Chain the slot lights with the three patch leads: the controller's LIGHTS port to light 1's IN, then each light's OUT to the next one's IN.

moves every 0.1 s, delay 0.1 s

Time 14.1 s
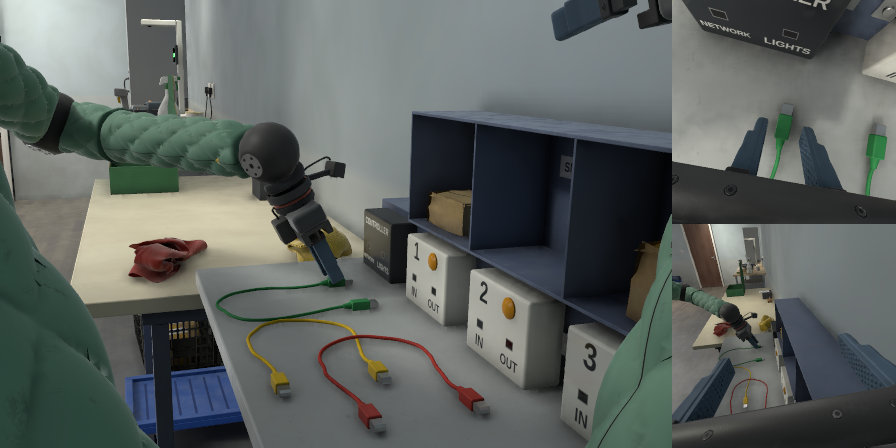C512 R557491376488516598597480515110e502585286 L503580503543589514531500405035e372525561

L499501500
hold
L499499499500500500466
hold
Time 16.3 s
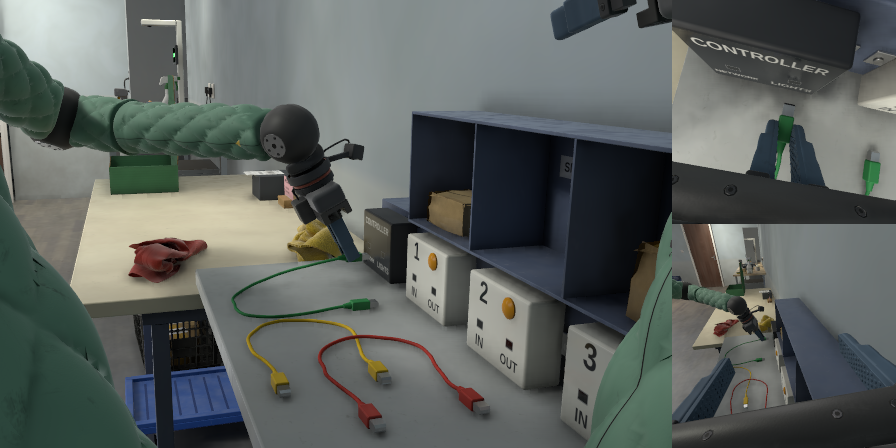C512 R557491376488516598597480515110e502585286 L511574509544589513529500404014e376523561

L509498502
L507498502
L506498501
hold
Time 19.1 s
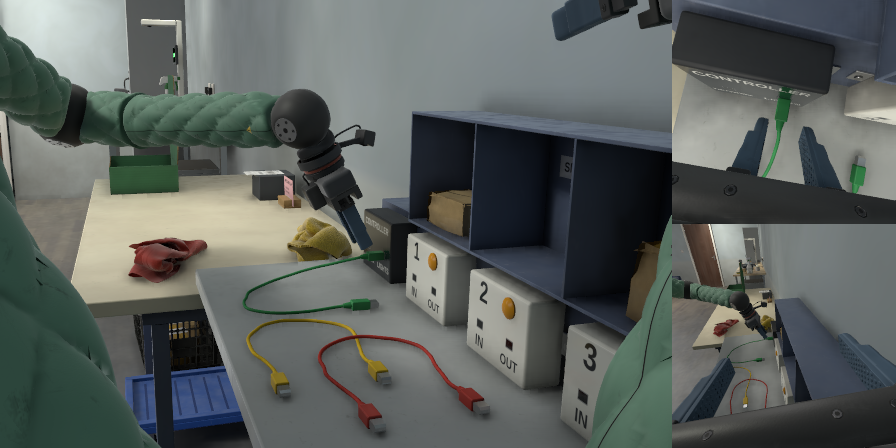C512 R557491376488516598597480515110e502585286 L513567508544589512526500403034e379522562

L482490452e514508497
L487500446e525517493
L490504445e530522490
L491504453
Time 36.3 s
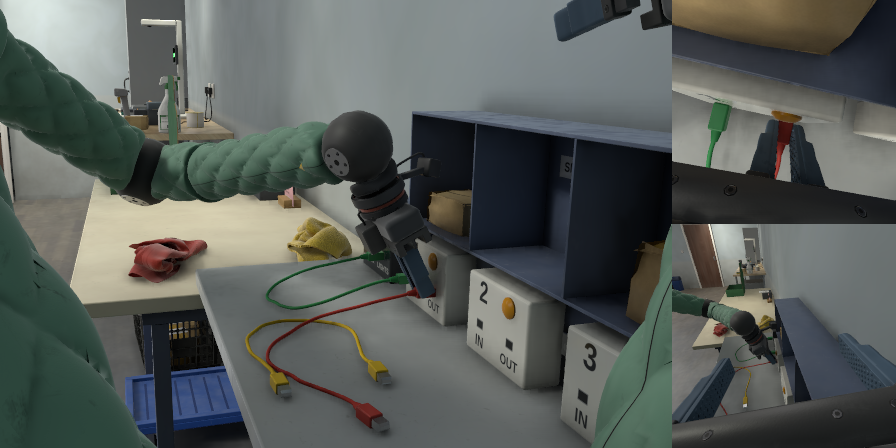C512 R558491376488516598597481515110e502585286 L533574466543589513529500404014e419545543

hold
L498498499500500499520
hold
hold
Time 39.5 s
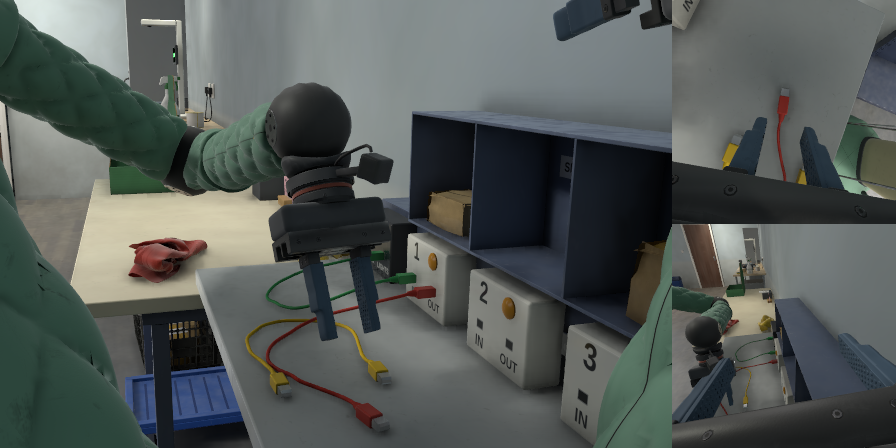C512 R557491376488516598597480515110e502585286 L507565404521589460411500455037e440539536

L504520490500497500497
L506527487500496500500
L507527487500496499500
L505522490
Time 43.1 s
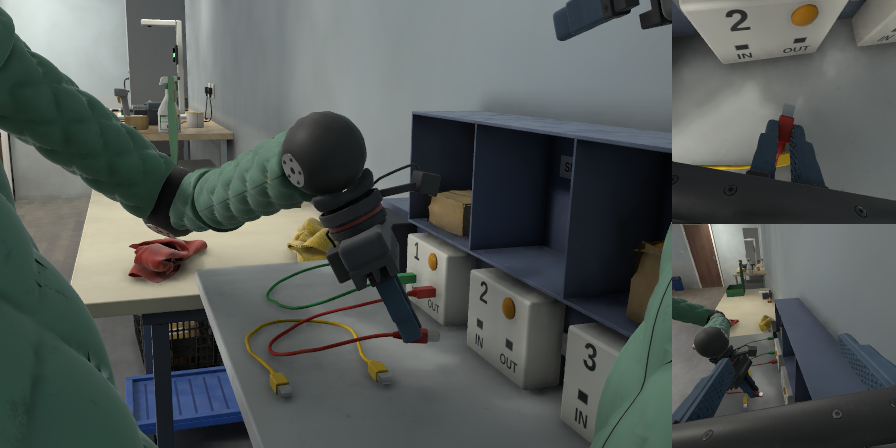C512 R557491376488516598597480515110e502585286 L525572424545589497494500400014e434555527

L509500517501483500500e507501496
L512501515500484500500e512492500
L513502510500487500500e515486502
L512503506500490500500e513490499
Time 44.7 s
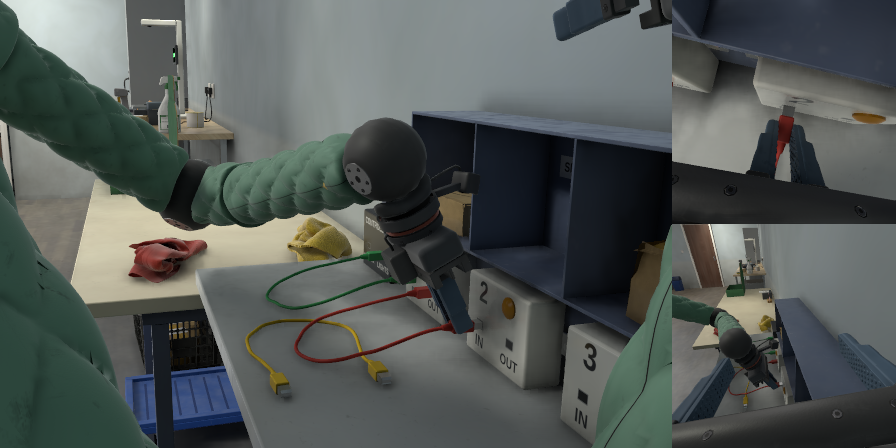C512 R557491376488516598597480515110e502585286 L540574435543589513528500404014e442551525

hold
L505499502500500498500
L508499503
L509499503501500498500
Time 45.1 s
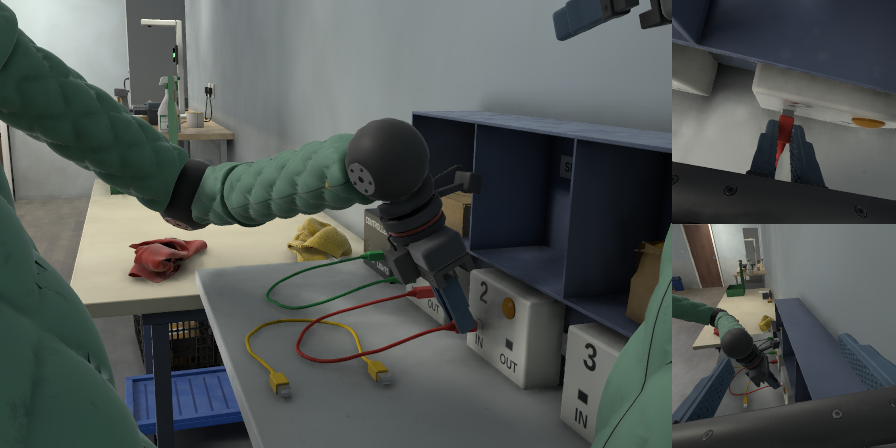C512 R557491375488516598597480515110e502585286 L541574435544589513528500404014e442551525

L510499503
L510499503
L506499502
L502499501500500498500
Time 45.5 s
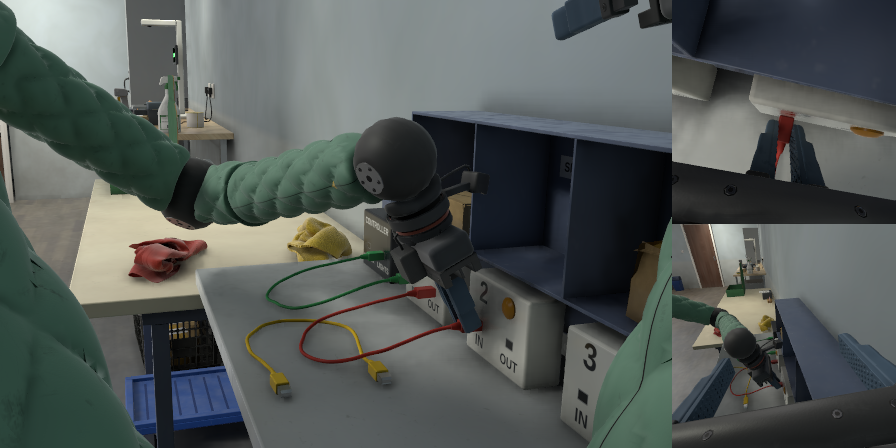C512 R557491376488516598597480515110e502585286 L542574435543589514529501404014e443551525

L498499500
L497498499500500499500
hold
hold
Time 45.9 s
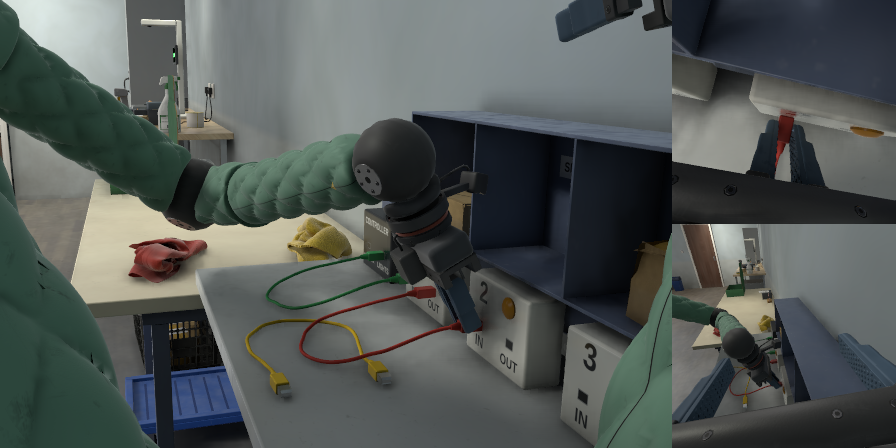C512 R558491376488516598597481515110e502585286 L542574435543589514529501404014e443551525

L497498499499501500520
hold
hold
hold
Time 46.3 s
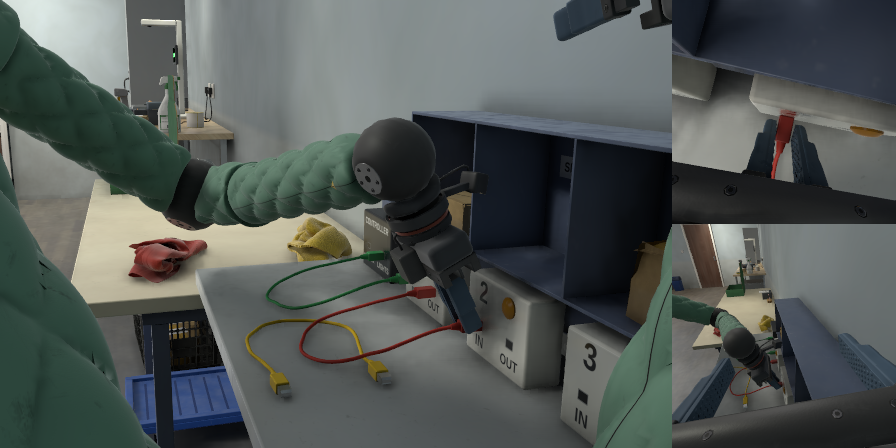C512 R557491375488516598597480515110e502585286 L542574435543589513529500404029e443551525

L498497500
L492489498500503500500
L484479495500506499500
L477473493500511499500
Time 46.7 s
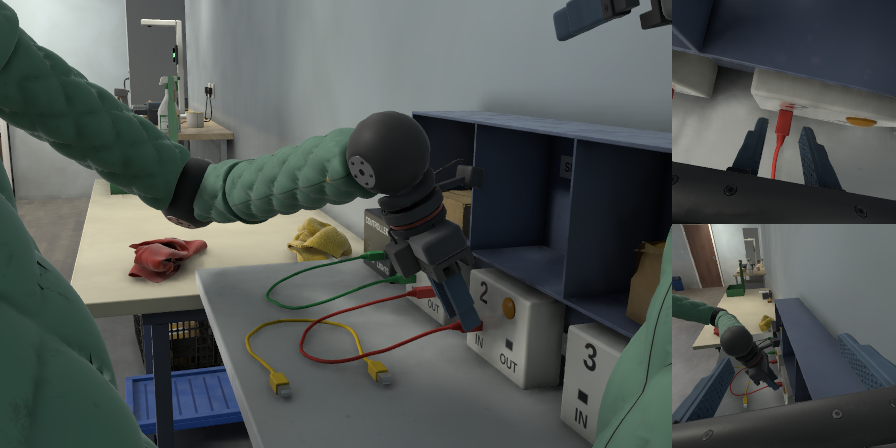C512 R557491375488516598597480515110e502585286 L540571434544589512526500403034e443551525

L475474493500516500500
L479481496500518500500
L485491497500519500500
L488499499500520501500
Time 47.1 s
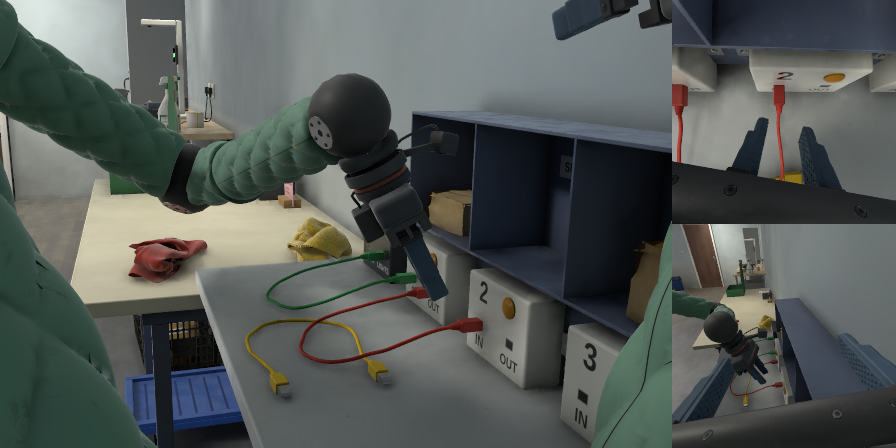C512 R557491375488516598597480515110e502585286 L531562432546589502504500400034e440546531

L490501499500520501500
L490501500500520500500
L489500499500519500500
L488499499500519500500
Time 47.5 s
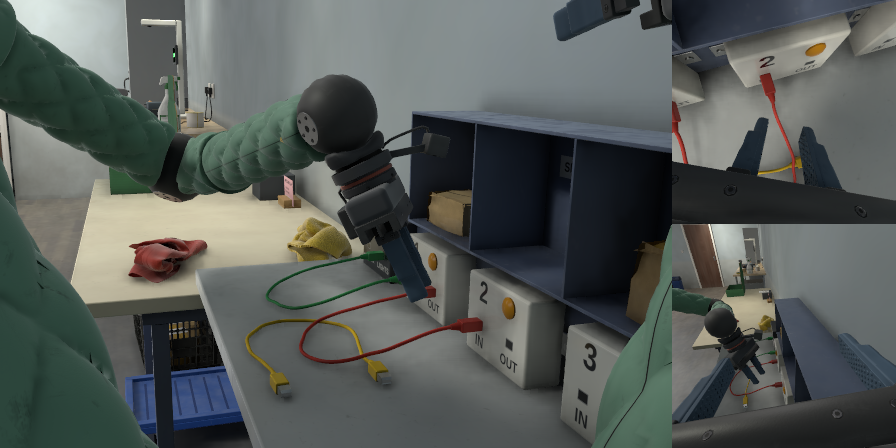C512 R557491376488516598597480515110e502585286 L527563431544589489475501403034e434542537

L489499499499520500503e489488513
L489500500499520500500e489488512
L489501500500519500500e490490510
L488501500500519500500
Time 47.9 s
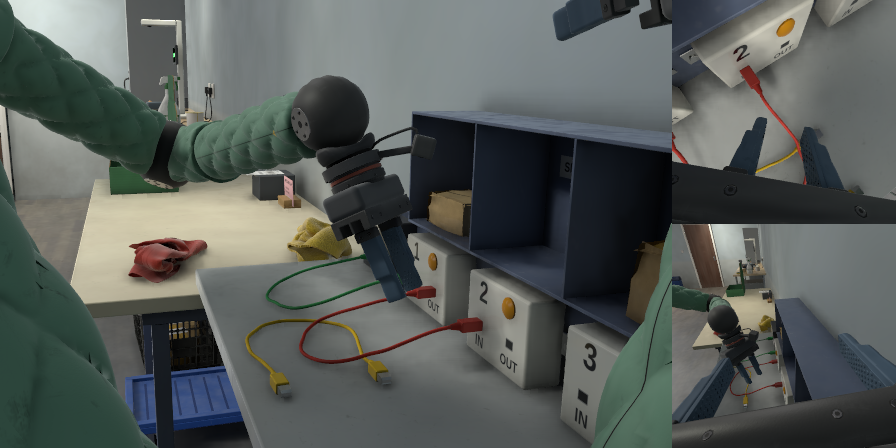C512 R557491376488516598597480515110e502585286 L523563431539589477448500415037e429537543

L488500499500519500500
L488500500500519500500
L488500500500519500500
L488500500499519501500
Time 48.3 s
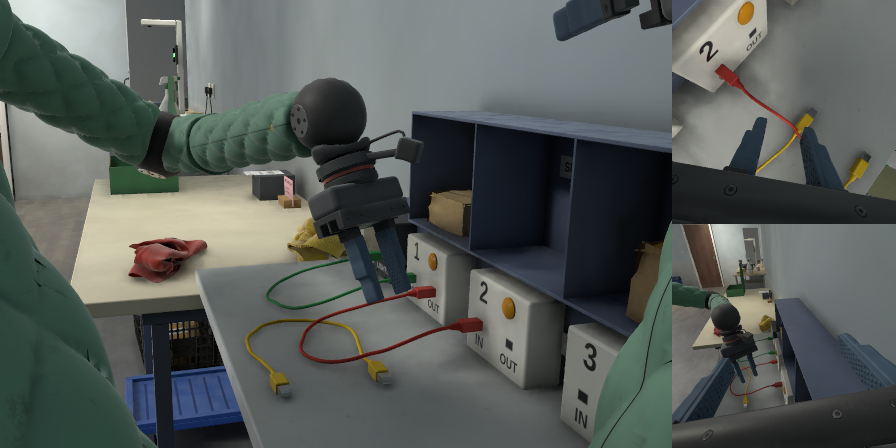C512 R557491375488516598597480515110e502585286 L518564431531589467426501433037e425533547

L488500500499519501500
L488500500500519500500
L489500501500518500500
L491500501500515500500
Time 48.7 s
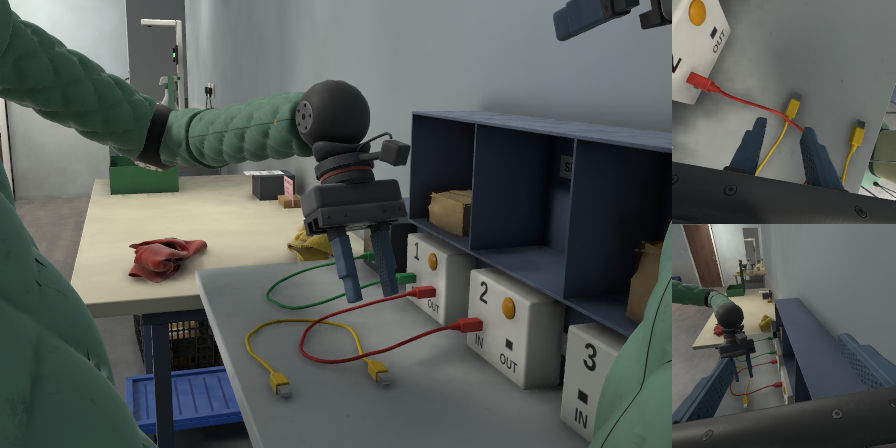C512 R557491376488516598597480515110e502585286 L513565431520589460410500456037e423530549

L492500501500511500500
L495499500
hold
hold
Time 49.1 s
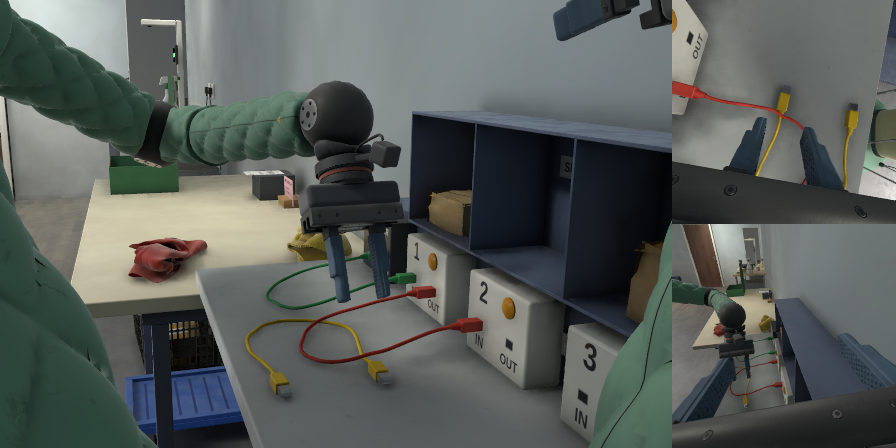C512 R557491376488516598597480515110e502585286 L511565431515589457405500468037e423529550

hold
L501505494500501500497
L504512486500501500492
L507518480
L507520479e518513485
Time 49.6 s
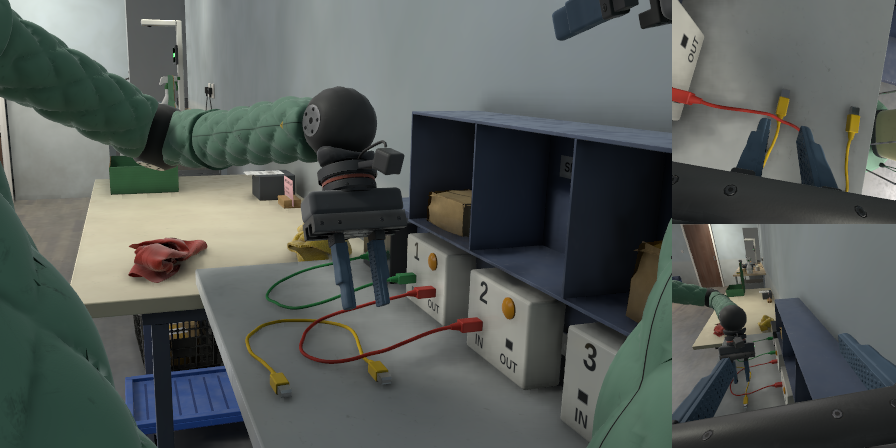C512 R557491376488516598597480515110e501585286 L512567428514589457405500469029e425531548

L505520485
L502519492
L499516498
L498513501
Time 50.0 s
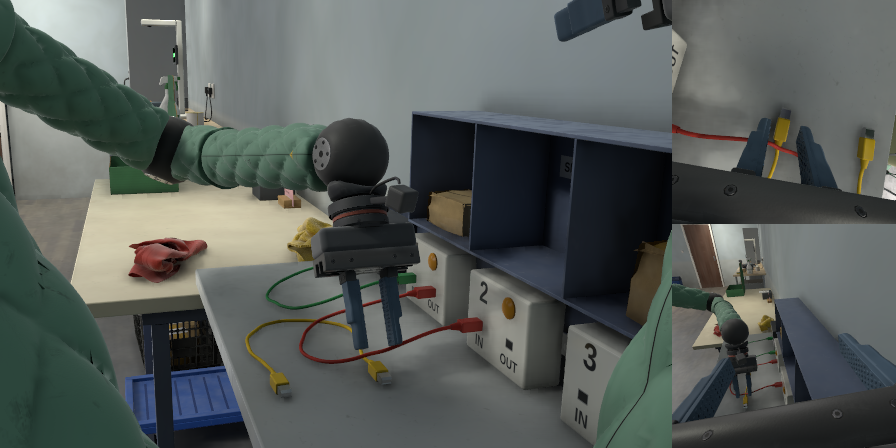C512 R557491375488516598597481515110e502585286 L515576421514589457405500469029e429536543

L498510502
L499508501
L499505500
hold
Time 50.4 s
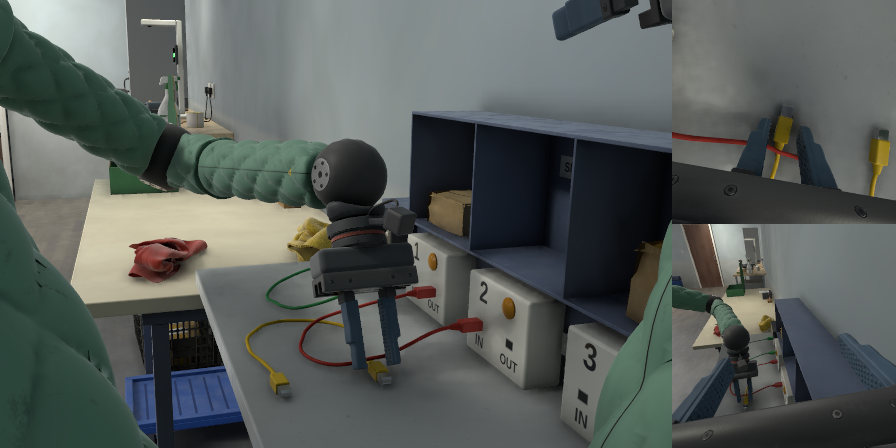C512 R557491376488516598597480515110e502585286 L515582422514589457405500469029e428538543

hold
L498498501500501500471
hold
L499499500
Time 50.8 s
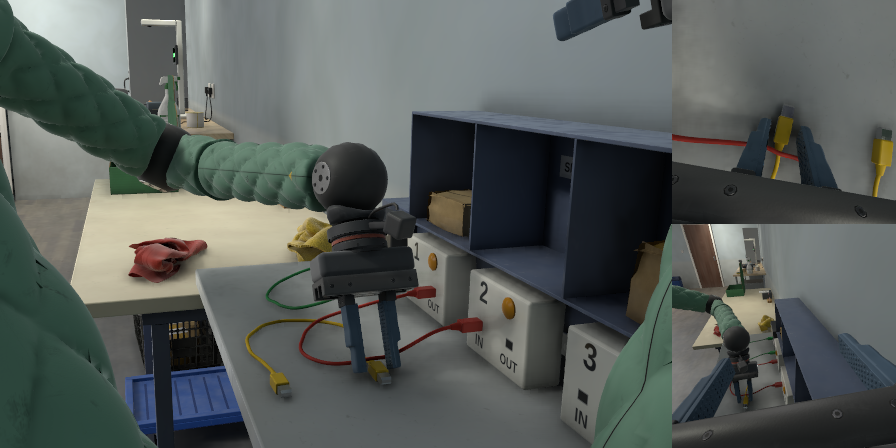C512 R557491375488516598597480515110e502585286 L515582422514589457405500469028e428538543

hold
hold
hold
L502491492500495500500
L505484484500490500500
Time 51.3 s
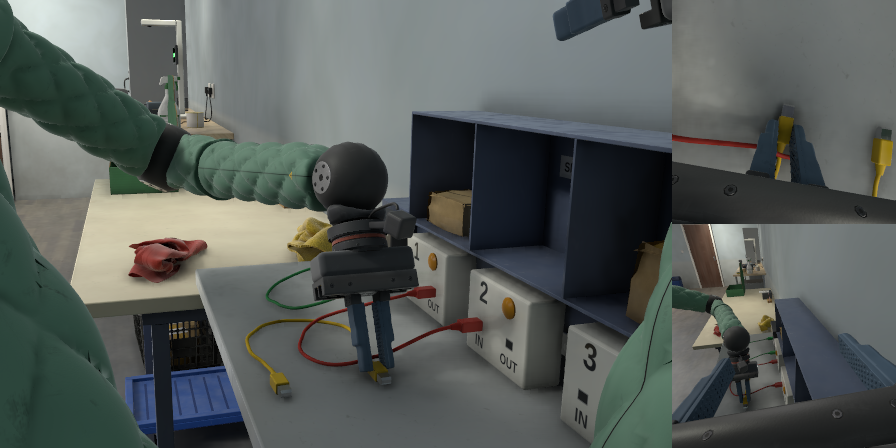C512 R557491376488516598597480515110e502585286 L515582422514589457405500469014e428538543

L507484483500486499500
L508489489500483499500
L508493495500481500500
L507495499500481500500
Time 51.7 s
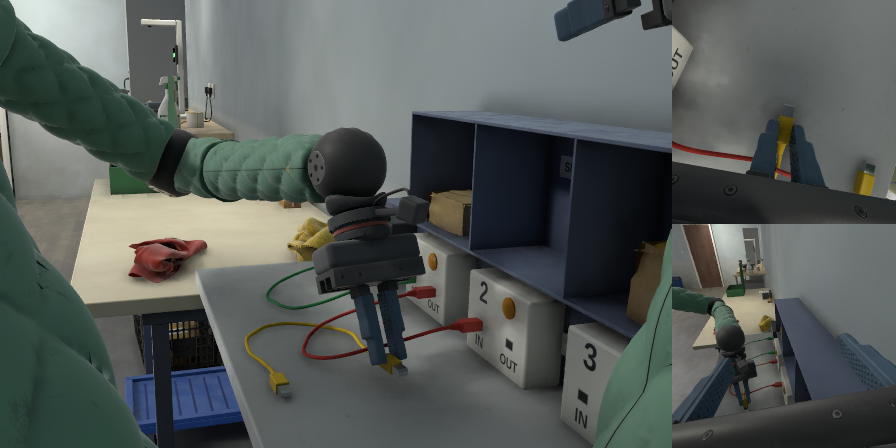C512 R557491375488516598597481515110e502585286 L518577416522589461412500452014e433541539

L507496500500481499500
L508496500500481499500
L508497500500481500500
L507498500500481500500
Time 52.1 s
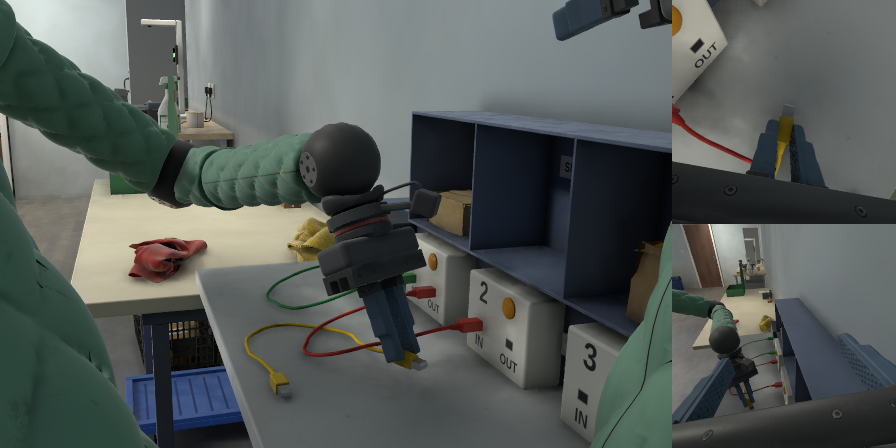C512 R557491376488516598597480515110e502585286 L522575415532589468429500429014e434545535

L507497500500481499500
L507497500500481499500e508509488
L507497501500481500500
L507497500500481500500
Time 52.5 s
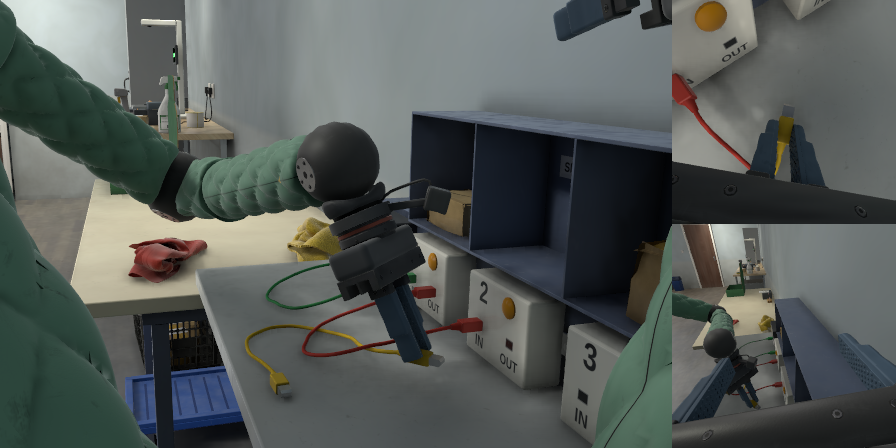C512 R557491375488516598597480515110e502585286 L525575415540589478452500412014e436549531

L506497500500481500500
L506497501500481499500
L506496501501481499500
L506497501501481500500
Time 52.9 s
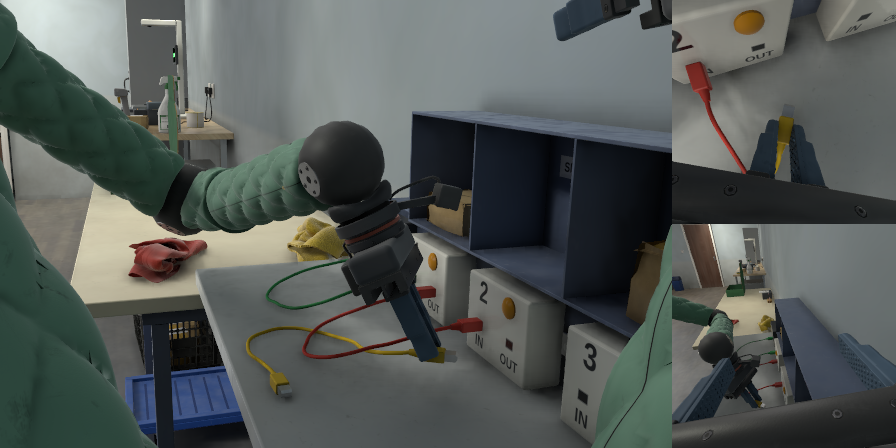C512 R557491375488516598597480515110e502585286 L529574415545589490478500402014e440554524

L506497500500481500500
L506497501500480500500e517499488
L508497502500481500500e522487494
L511498503500483500500e523481498
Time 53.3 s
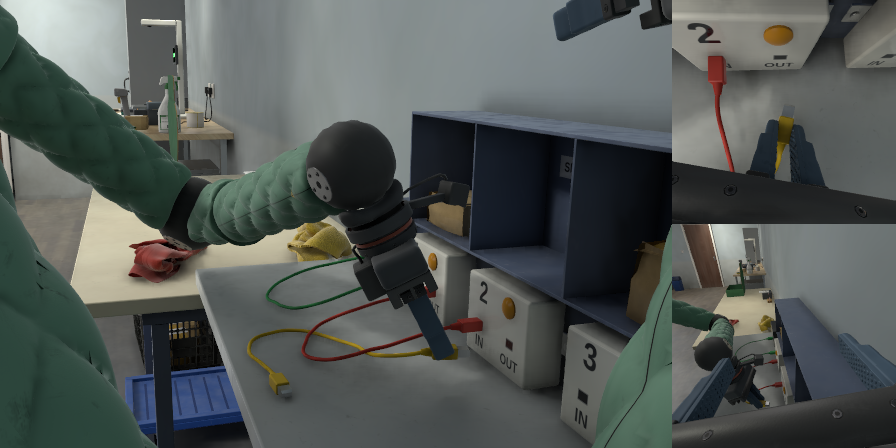C512 R557491375488516598597480515110e502585286 L532574415545589503507500400014e445557518

L512500503500486500500e522479499
L512501504500490500500e518479502
L506500503500495500500e511487502
hold
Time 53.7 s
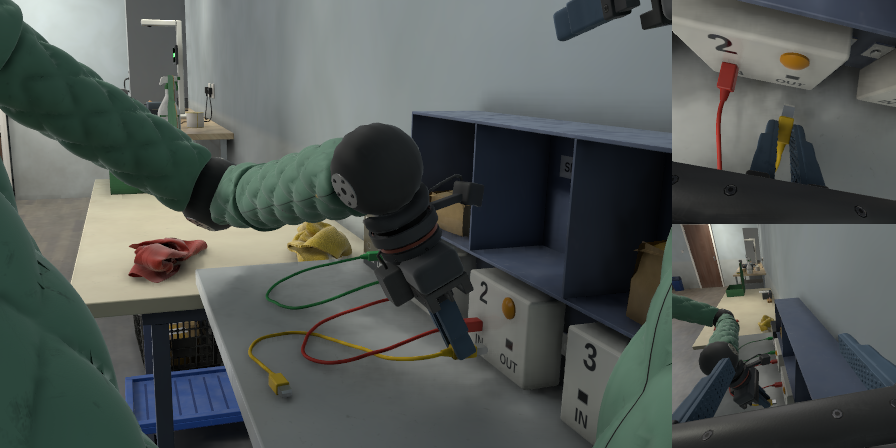C512 R557491376488516598597480515110e502585286 L537574417544589513527500404014e454549518

hold
L499498500
hold
hold
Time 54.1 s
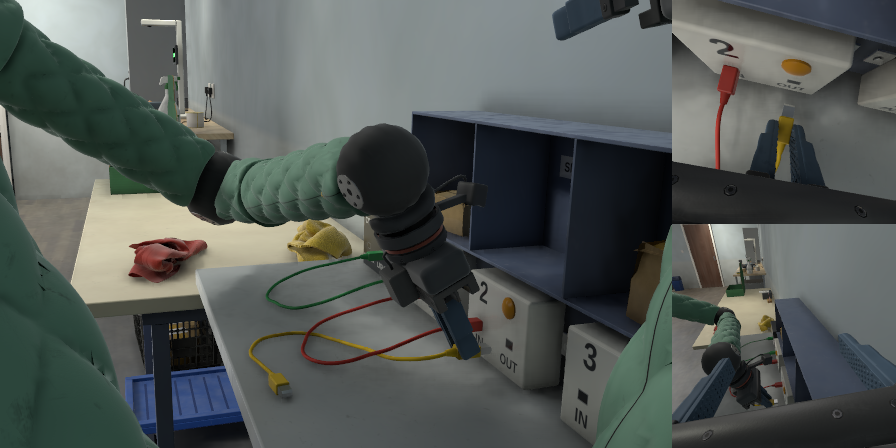C512 R557491376488516598597480515110e502585286 L538574417543589513529500404014e455547518

L507498502e507487503
L514497505e513476507
L513496505e511480505
L508499503
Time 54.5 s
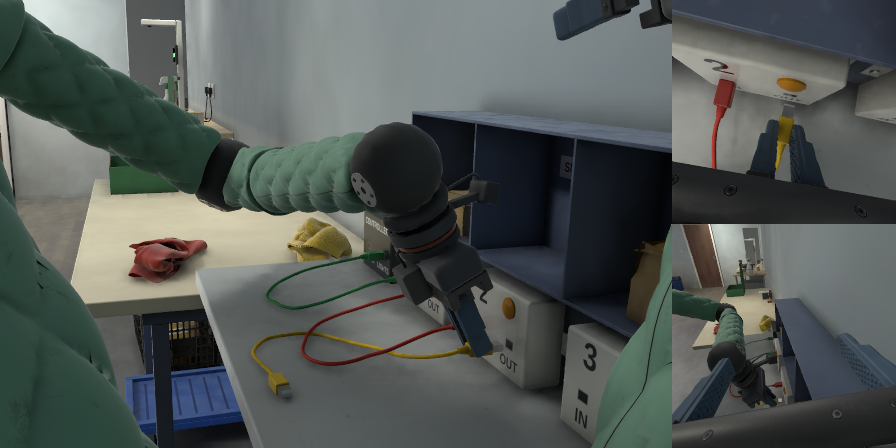C512 R557491375488516598597480515110e502585286 L542574418543589514529501404014e458542519

L506498503
L505498503
L503498502
L502498501500500499500
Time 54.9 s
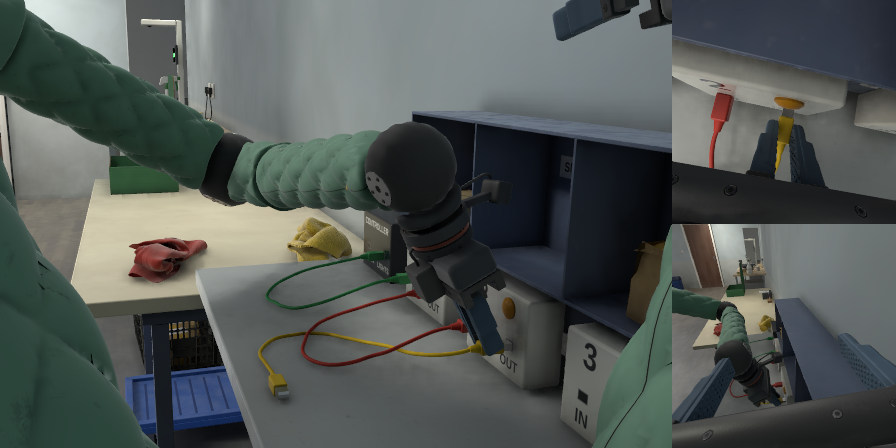C512 R557491376488516598597480515110e502585286 L545574419543589513528501404014e459540520

hold
hold
L504499502500500498500
L508499503
L509499503501500498500
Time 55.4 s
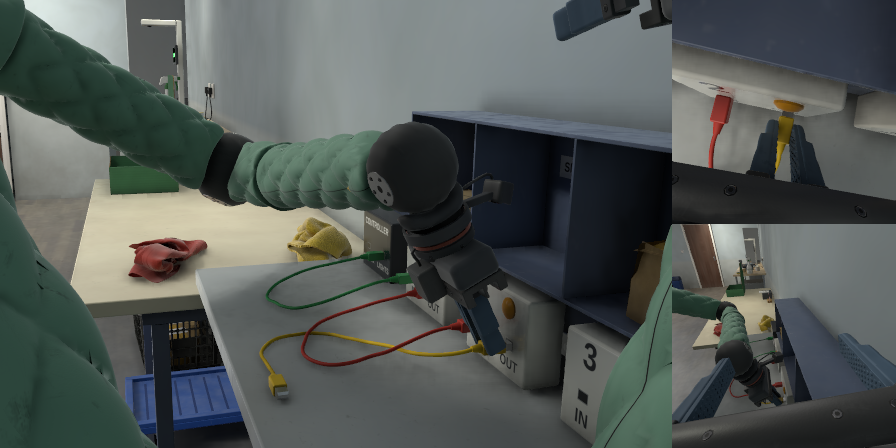C512 R557491376488516598597480515110e502585286 L545574419544589513529500404014e459540520

L510499503
L509499503
L506499502
L502499501500500498500
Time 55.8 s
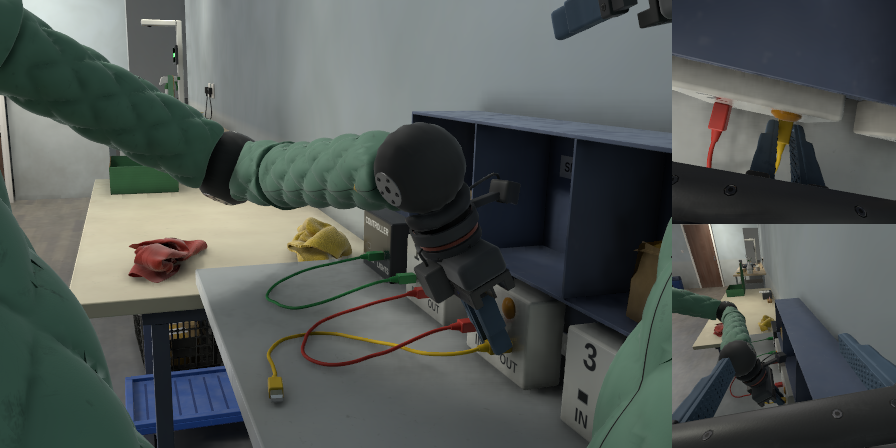C512 R557491375488516598597480515110e502585286 L547574420543589514529501404014e460539519

L498498500500500499500
hold
hold
L498498500
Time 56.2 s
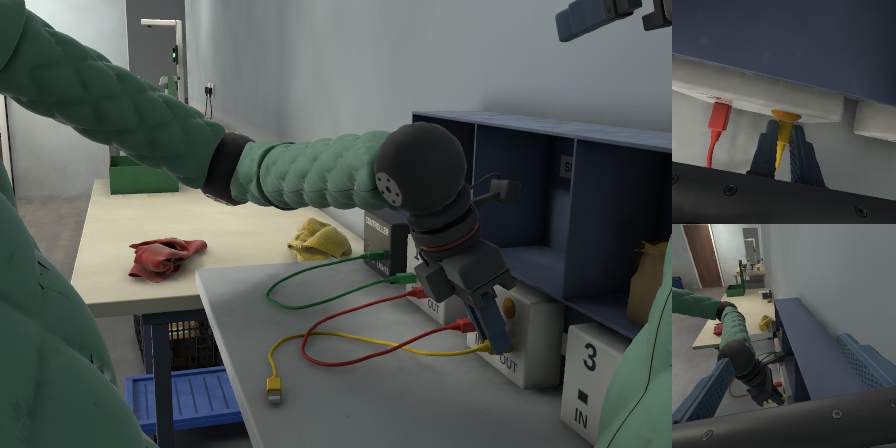C512 R558491376488516598597481515110e502585286 L547574420543589514529501404014e460540519

hold
hold
hold
L498498500499501500520
hold
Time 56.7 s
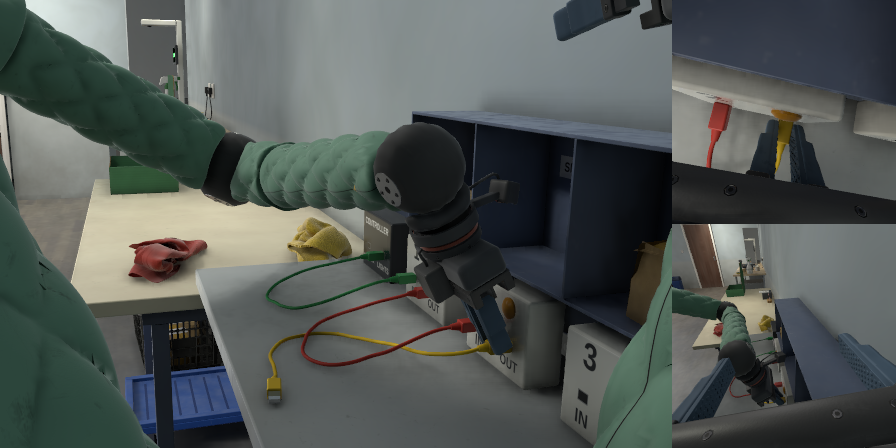C512 R557491375488516598597480515110e502585286 L547574420543589514529501404014e459540519

L498498500500500499500
hold
hold
L499499500
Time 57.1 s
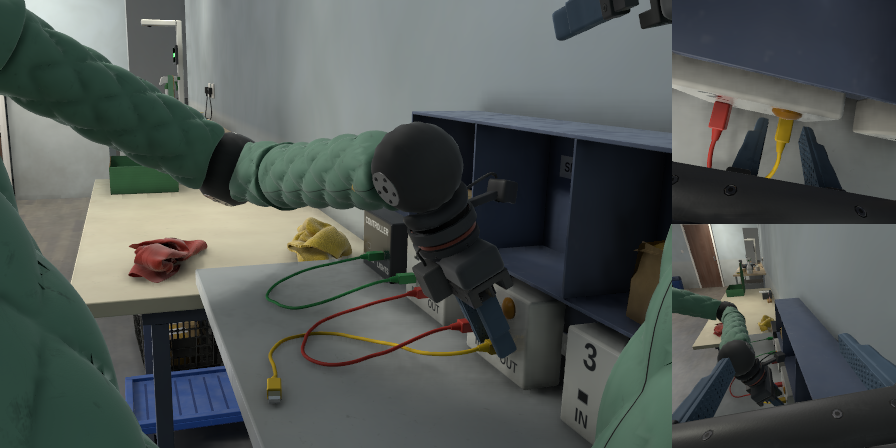C512 R557491375488516598597480515110e502585286 L547574420544589514529500404034e459540520

L495493498500502500500
L487483496500505500500
L479475494500509500500
L473472494500513500500
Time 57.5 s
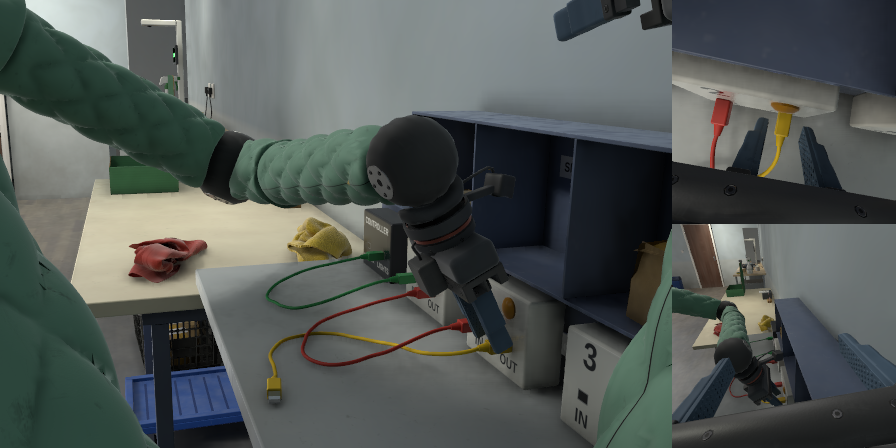C512 R557491376488516598597480515110e502585286 L545571419544589512526500403034e459539521

L472476495500516500500
L474487498500519500500
L478496500500519501500
L480499501500519501500e484490519
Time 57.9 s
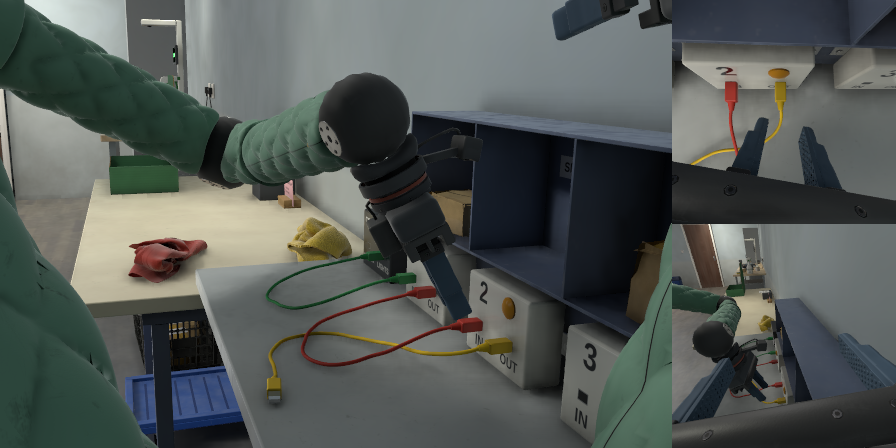C512 R557491375488516598597480515110e502585286 L534562416546589502503501400034e455534527

L480500501500520500500e483490519
L479501500499520500500e482491518
L479501501499519500503
L479500501500519500500
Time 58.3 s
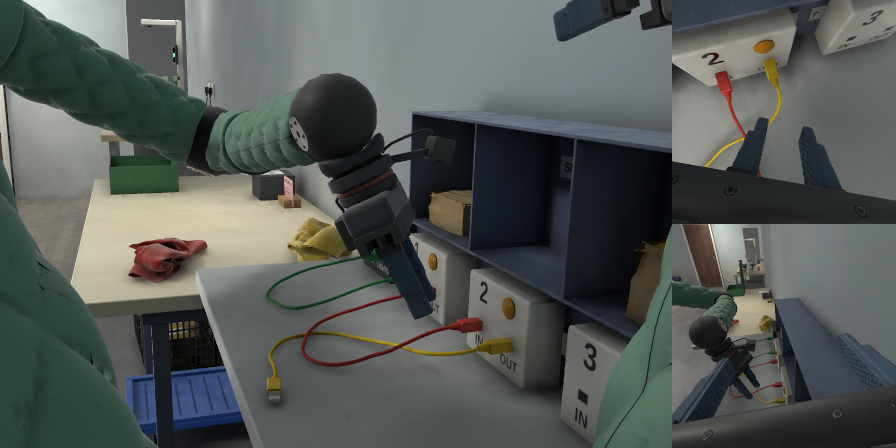C512 R557491376488516598597480515110e502585286 L526563417544589489475501403034e448530535

L479500501500520500500
L479500501500520500500
L479500501500519500500
L479500501500519501500
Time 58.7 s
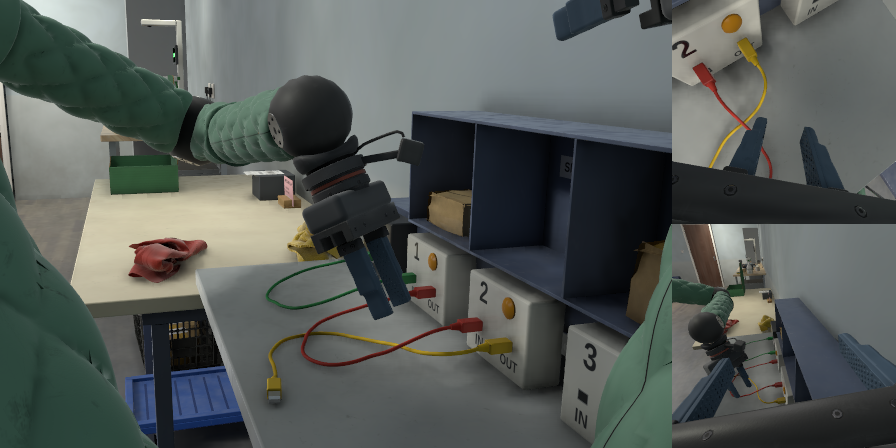C512 R557491376488516598597480515110e502585286 L517563417540589477449501414037e441526542

L478500501500520501500
L478500501499520500500e485488513
L478500502499519500500
L478500502500519500500
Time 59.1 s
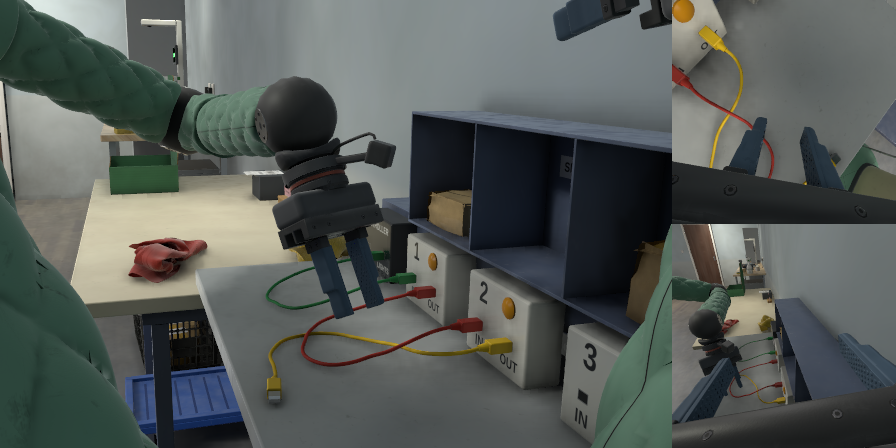C512 R557491375488516598597480515110e502585286 L509564417531589467426501432037e435522547

L478500502500519500500
L478500502500520500500
L478500502500519501500
L478500502500519501500
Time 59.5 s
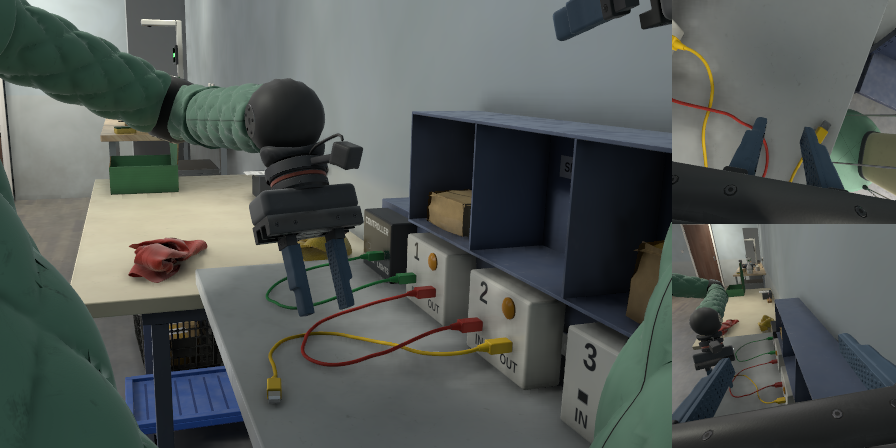C512 R557491376488516598597480515110e502585286 L500564418521589459410501456037e429518551

L478500502500519500500
L478500502500519500500e494491506
L480500502500517500500e496492504
L485500502500513500500e497495503
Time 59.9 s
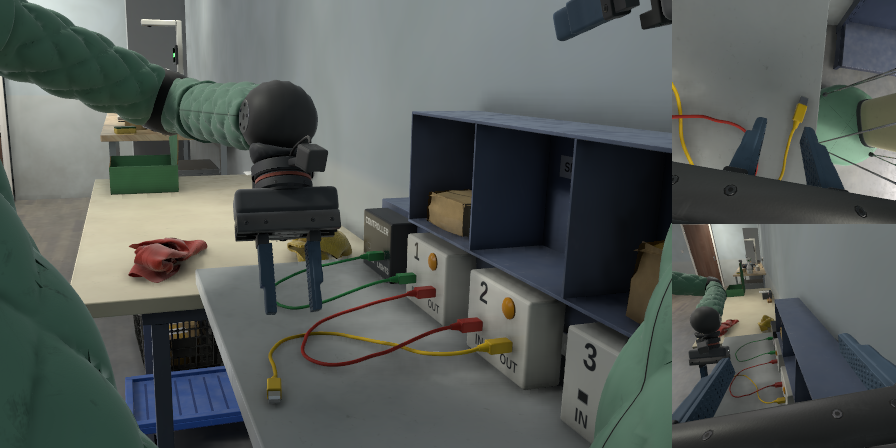C512 R557491376488516598597480515110e502585286 L491565419508589455402501483037e426514554

L490500502500508501500
hold
hold
hold
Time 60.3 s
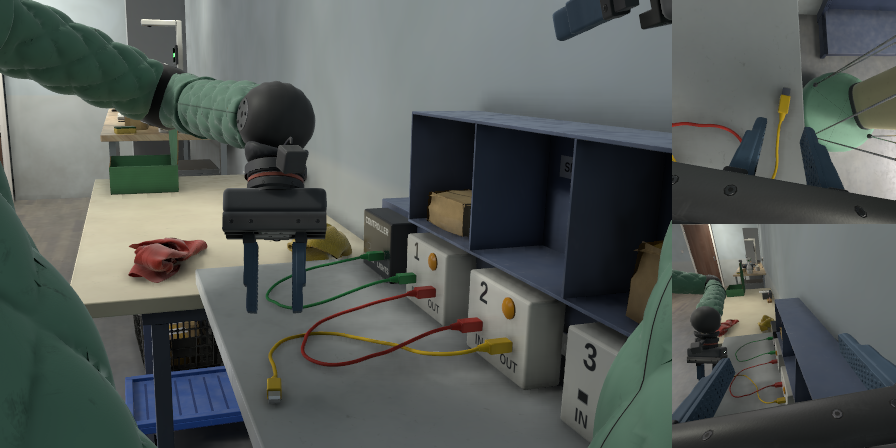C512 R557491376488516598597480515110e502585286 L487565420502589454400500495037e425513555

L499509493
L499520487500498500497
L499527483
L499528483500498499500
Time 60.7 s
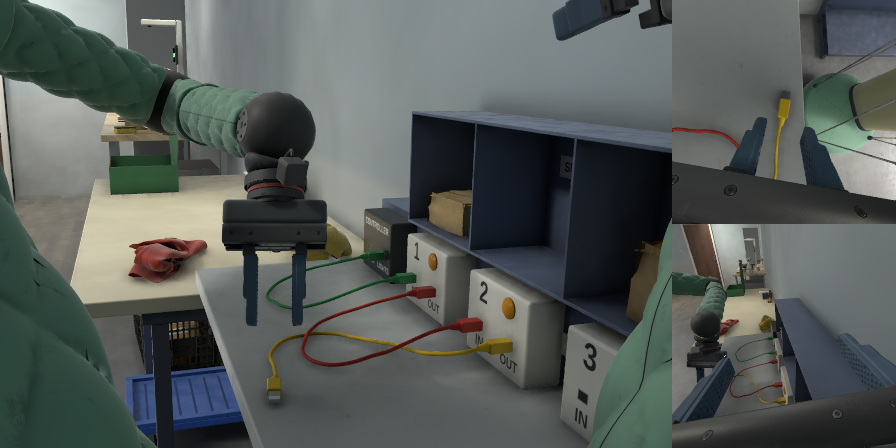C512 R557491376488516598597480515110e502585286 L487569417502589454400500494037e427516553

L499523487500498499500
L499516492
L499511496e502505498
L499510497
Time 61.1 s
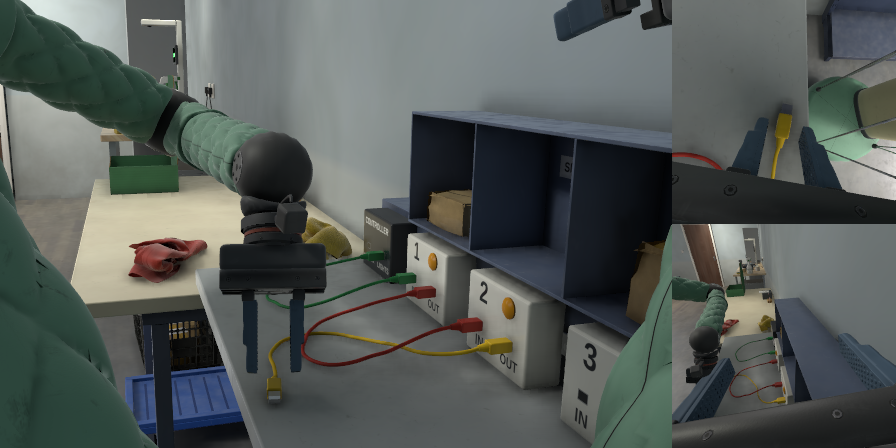C512 R557491375488516598597480515110e502585286 L487579411504589455400500492034e430524549

L499506499
hold
hold
L499498500500500500466
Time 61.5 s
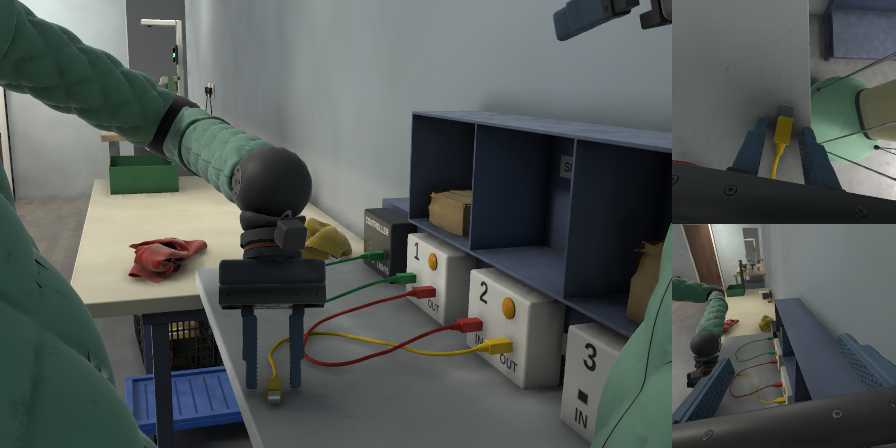C512 R557491376488516598597480515110e502585286 L487582411504589454400500492034e430525548

hold
L499499500
hold
hold
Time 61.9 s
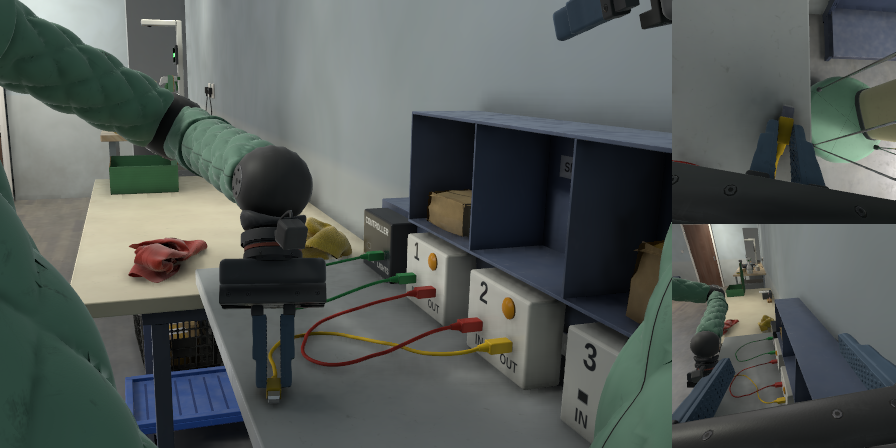C512 R557491375488516598597480515110e502585286 L487582410504589454400500492014e430525548

hold
L499486500500497500500
L500474500500493500500
L504467497500489499500
L509469494500485499500
